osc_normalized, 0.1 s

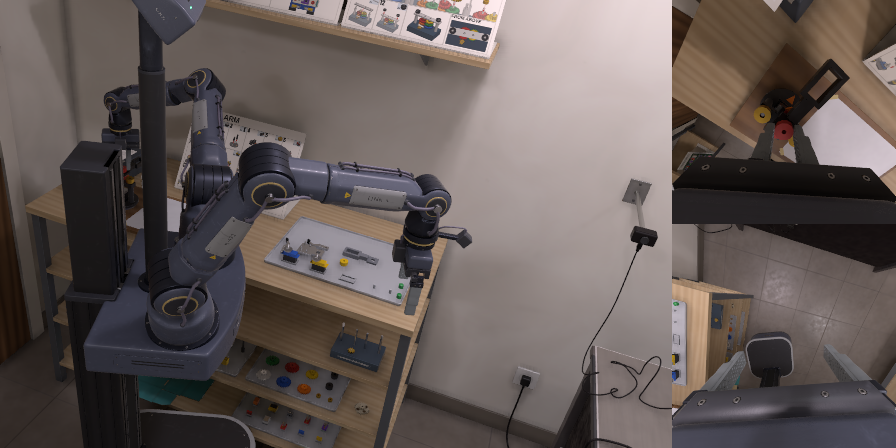R 527 -188 360, 0 0 -100, 0 -100 0, 110. L -280 605 150, -1 0 -100, 97 23 -1, 26. Base. Camera 272 -1218 1136, 7 85 -52, 99 -1 13

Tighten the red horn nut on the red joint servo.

[0.000, 0.000, 0.000, 0.000, 0.000, 0.000, -1.00, 0.000, 0.000, 0.000, 0.000, 0.000, -0.069, 0.75, 0.000, 0.000, 0.000]
